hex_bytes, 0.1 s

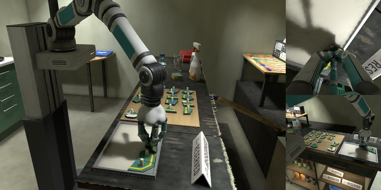R 31 451 665, 0 100 1, 79 0 -61, 7, tips 0 -11 147, 11 -3 147, 7 10 147, -7 10 147, -11 -3 147. Base. Camera 505, 0 38 93, 100 0 0

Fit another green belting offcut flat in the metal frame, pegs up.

7FF7F9822800800800FFF800800800800800800800800800800800800800800800800800800
